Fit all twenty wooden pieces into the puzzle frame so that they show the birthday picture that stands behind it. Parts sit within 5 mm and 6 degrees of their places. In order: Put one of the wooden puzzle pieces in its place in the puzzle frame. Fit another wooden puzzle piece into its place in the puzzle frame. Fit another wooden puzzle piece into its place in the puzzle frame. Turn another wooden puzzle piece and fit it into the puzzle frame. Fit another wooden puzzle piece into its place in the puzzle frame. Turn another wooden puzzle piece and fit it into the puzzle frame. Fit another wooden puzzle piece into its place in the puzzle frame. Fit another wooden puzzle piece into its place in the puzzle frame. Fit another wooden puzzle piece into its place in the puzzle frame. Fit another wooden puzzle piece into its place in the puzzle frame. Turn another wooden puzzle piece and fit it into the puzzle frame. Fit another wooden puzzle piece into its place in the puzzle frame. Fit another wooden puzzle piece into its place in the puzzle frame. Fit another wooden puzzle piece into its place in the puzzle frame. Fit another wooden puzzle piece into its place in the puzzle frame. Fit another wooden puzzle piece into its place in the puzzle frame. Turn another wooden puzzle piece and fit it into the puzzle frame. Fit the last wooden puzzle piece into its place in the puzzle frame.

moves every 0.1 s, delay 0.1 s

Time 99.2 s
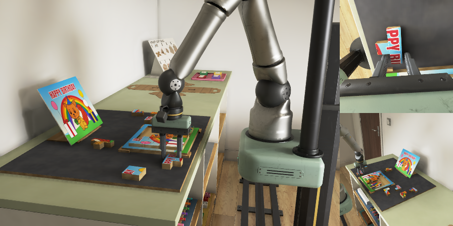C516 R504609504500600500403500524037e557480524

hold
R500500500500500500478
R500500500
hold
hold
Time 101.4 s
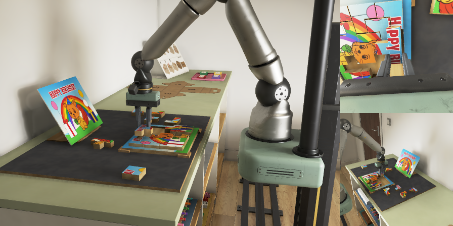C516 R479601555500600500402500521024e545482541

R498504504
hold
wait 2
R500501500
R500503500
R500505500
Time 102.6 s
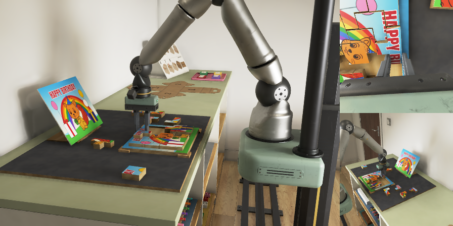C516 R478606556500600500402500521024e541484541

R499505500
R499504500
R499502500
hold
hold
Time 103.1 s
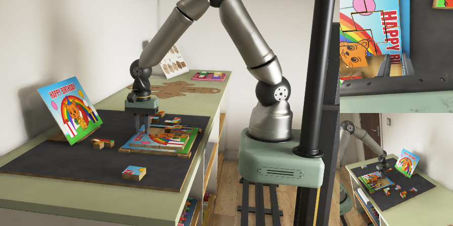C516 R478608555500600500402501521024e540485541

R499501500500500500510
R499501500500500500506
hold
hold
R501496500
R501491500
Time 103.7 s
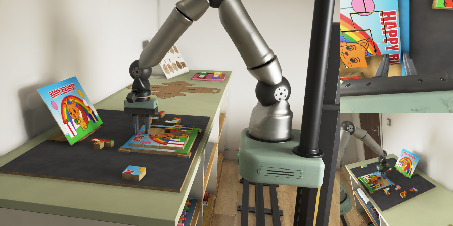C516 R478608555501600500402501521030e540485541

R500486504
R498484510
R496486521500499500500
R494490535
R493494548500499500507
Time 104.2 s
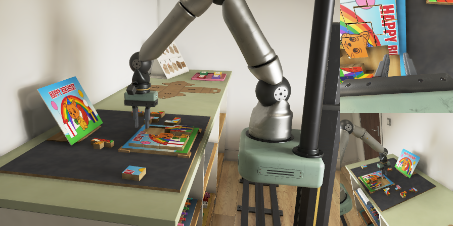C516 R477601562500600500402500520030e542483545

R491498556500498500500
R491500560500498500500
R491500561
R491500561501498500500
R490501560
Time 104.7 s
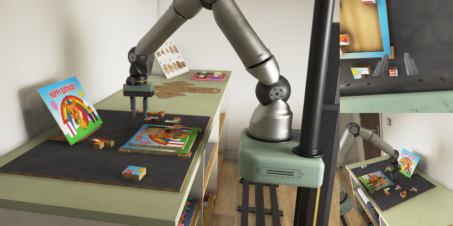C516 R472600594500600500402500517037e534489558

R490501561500498501500
R490501561500498501500
R491502559500498500500
R492504555
R493506546500499500500
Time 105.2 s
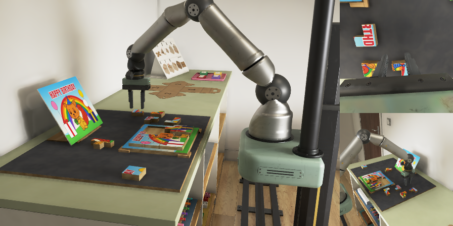C516 R467600627500600499401501513037e526501576

R495507533
R497506519501499501500
R499504509
R499503502
hold
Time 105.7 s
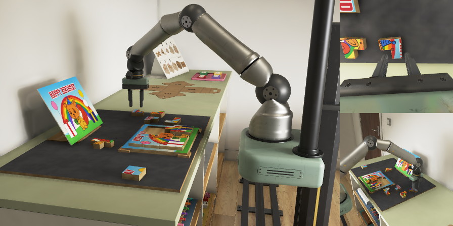C516 R465604640500600500401500512037e523507583

hold
hold
R500507500
R500514500
R500516500
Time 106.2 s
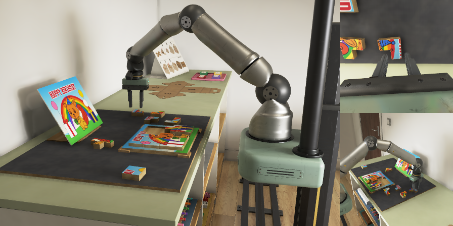C516 R464606640500600500401500512037e523508583

R501512500
R501507500
hold
hold
R500500500500500500478
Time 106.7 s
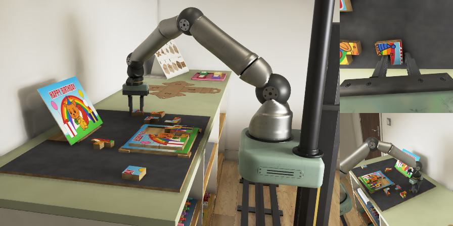C516 R465610640500600500401500512037e522509584

hold
hold
hold
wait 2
R500492500
R500484499
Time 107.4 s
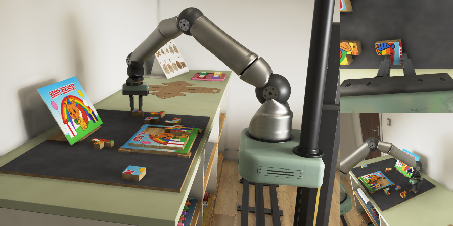C516 R465609640500600500401500512024e522508583

R501479494500501500500
R503480486
R507483473
R511489462500501499500
R513495452500502499500
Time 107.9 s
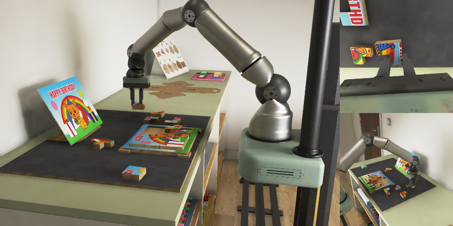C516 R468600628500600500401500514024e527499575

R514499446
R515500443500501500500
R516500442499502500500
R516499443499502500500
R515499443500502500500
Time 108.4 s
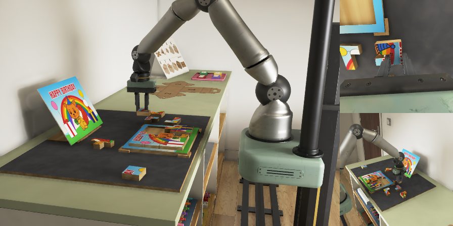C516 R476599598500600500401500517024e538487559

R515500443
R515501444500501499500
R514503447499502499500
R513505451
R510506463500501500500
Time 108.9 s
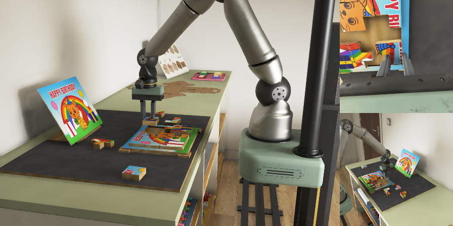C516 R484600568500600500402500520024e547481547

R507506475500501500500
R504505487
R501504496
hold
hold
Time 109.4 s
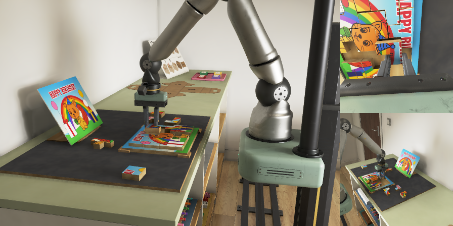C516 R486603561500600500402500521024e548480544

hold
R500501500
R500503500
R500505500
R500506500
R500508499
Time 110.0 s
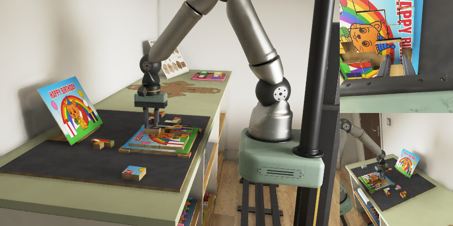C516 R486605561500600500402500521024e546481544

R500510498
R500509498
R500505499
R499502500
R500501500
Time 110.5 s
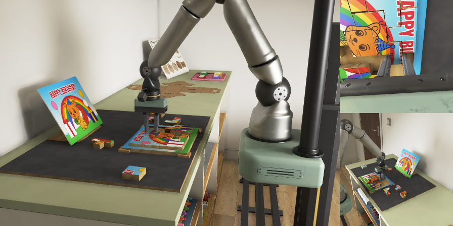C516 R486608560500600500402500521024e544483544

hold
R500500500
R499500500500500500510
R500500500500500500506
hold
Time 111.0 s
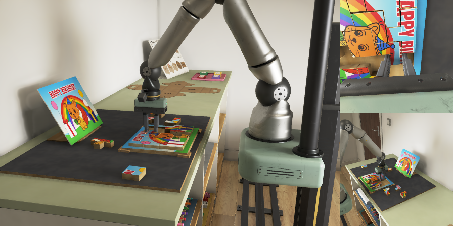C516 R486609560500600500402500521032e544483544

hold
R500499500
R500494500
R500488501
R499484505
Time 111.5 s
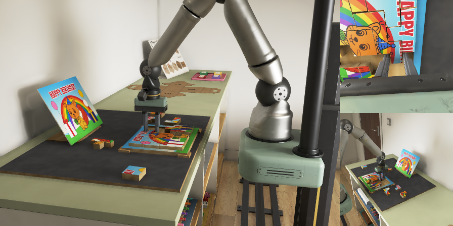C516 R486606561500600500402500521030e546482544

R499483511
R500486522
R500491533500501500533
R498496544
R498500551
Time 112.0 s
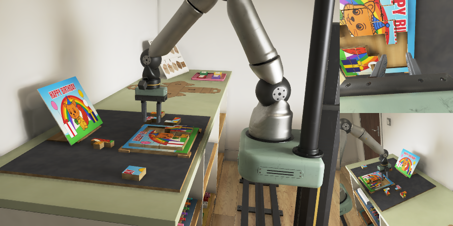C516 R485600575500600500402500521063e547481549

R499501554
R499501553
R498503550500501500500
R499506546
R499507535
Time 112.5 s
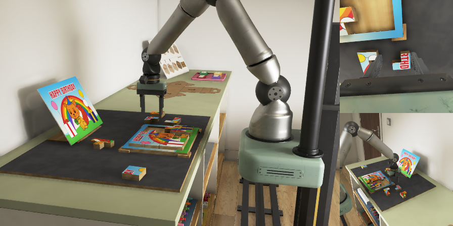C516 R485601603500600499403501522063e540485561

R499506523
R499505511
R500504504
hold
hold
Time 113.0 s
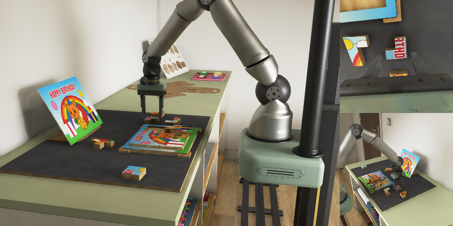C516 R484604610500600500403500522063e537488564

hold
R500506499
R501513499500499500500
R501514500
R500511501
R500506500
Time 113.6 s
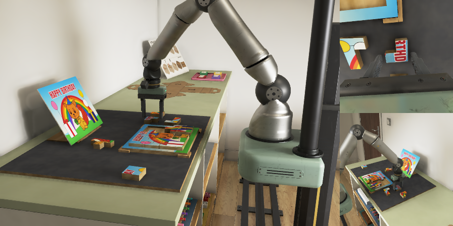C516 R485608609500600500402500521063e535490565

hold
hold
R499500500500499500478
hold
hold
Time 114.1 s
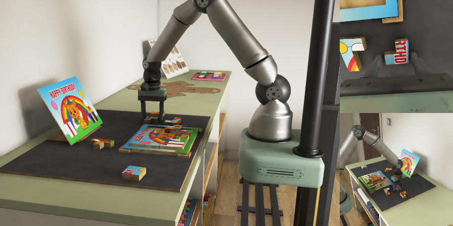C516 R484609609500600500402500521050e535490566

hold
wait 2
R500493500
R500485499
R500479493
R500479486
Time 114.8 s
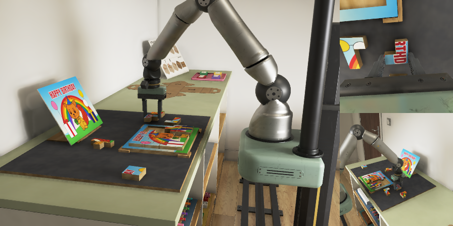C516 R484605609500600500402500521050e538487564

R500483474
R500490461
R499496450500501500500
R499499446
R499502446
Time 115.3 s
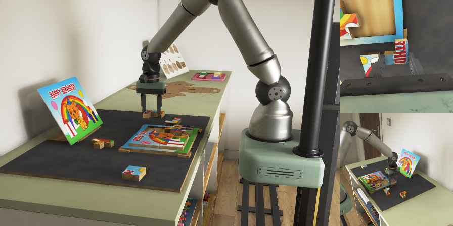C516 R484599589500600500402500522050e545482553

R500505451
R500507462
R500507475
R499505487
R500503495
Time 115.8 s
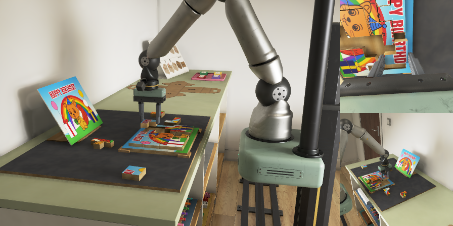C516 R484602568500600500402500522050e546481546

hold
hold
hold
R499502500
R499504500
R500505500
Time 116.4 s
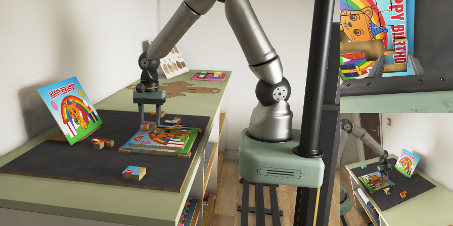C516 R484603568500600500402500522050e545482546

R500505500
R500506499
R501506498
R501506499
R500506500
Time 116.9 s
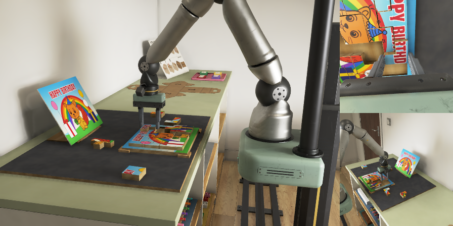C516 R484606567500600500402500522050e544483546

R499505500
R499504500
hold
hold
R500501500500500500510
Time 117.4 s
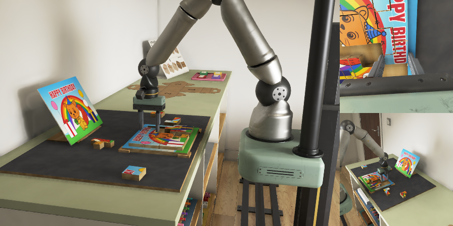C516 R484608567500600500402500521050e542483546

R500501500500500500506
R500500500
hold
R500499500
R500494500
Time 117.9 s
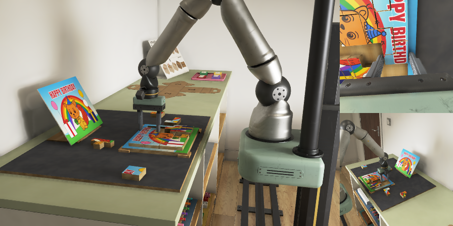C516 R484608567500600500402500521056e542483546

R499489499
R495485497
R490484493500501500500
R481487486500502500500
R473492479500503500533
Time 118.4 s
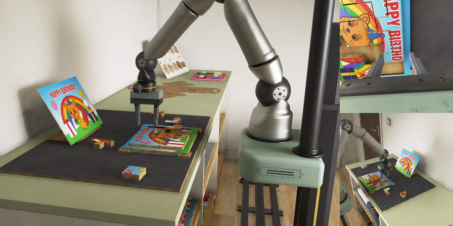C516 R479601564500600500403500523056e544482545

R465497474500504500500
R461500470500504500500
R459501469500504500500
R459501470500503500500
R461503471500503500500
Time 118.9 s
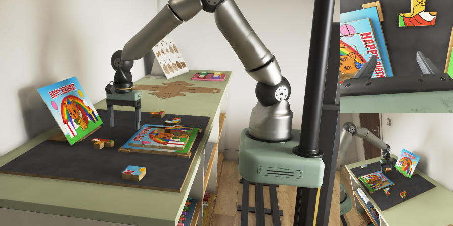C516 R458600548501600500405501530089e532491537

R465506474500504501500
R474507480500503501500
R483507487
R491505493
R496504498
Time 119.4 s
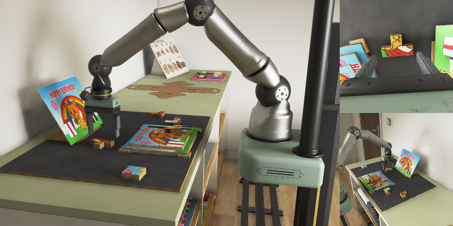C516 R446603538500600500406500534089e524500532

R499502500
hold
hold
hold
R500506499
R500512498
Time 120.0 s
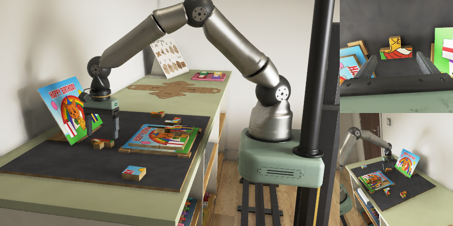C516 R445604538500600500406500534089e523500531

R500514499
R500511500
R499506500
hold
R500500500
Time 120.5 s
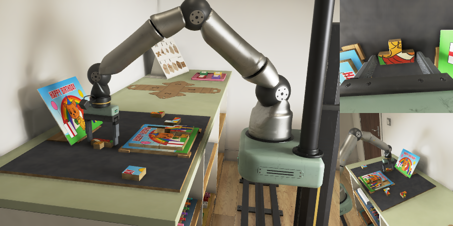C516 R445609538500600500406500534089e522503531

R501500500500500500478
hold
hold
hold
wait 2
R499492500
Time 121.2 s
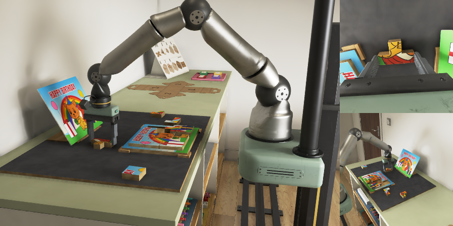C516 R445609538500600500406500534076e522502531

R500485500
R506480502
R514479504500499500500
R527482507500498500500
R539489510500498499500
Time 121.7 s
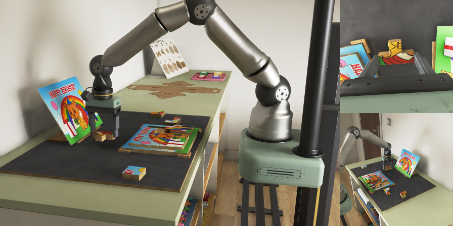C516 R450600539499600500405499533076e529495533

R548495512500498499500
R554499514500497500500
R557500515500497500500
R557500515500497499500
R557500514500497499500
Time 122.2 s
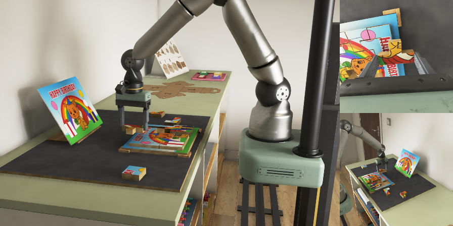C516 R478599547499600500404499528076e549481538

R557501514500497499500
R554503514500497499500
R548504513500498499500
R537505509500498500500
R525506506
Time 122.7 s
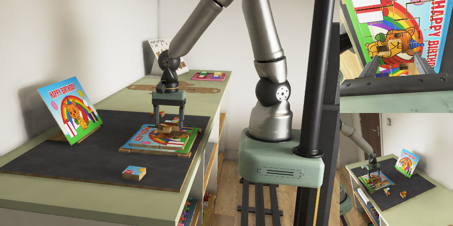C516 R506600554500600500403500523076e567473545

R512506503
R504504502
hold
hold
hold
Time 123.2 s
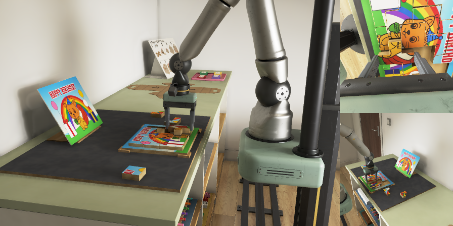C516 R511602555500600500402500522076e567473546

R499501499
R499503499
R500505500
R500506500
R500506500
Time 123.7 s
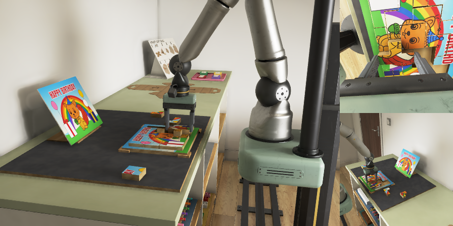C516 R511604555500600500402500522076e565474545

R500506500
R500506500
R500505500
R500505499
R501504499
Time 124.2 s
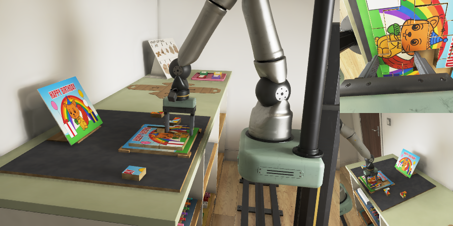C516 R511607555500600500402500522076e562475544

hold
R500501500
hold
R500500500
R500500500500500500510
R500500500500500500506
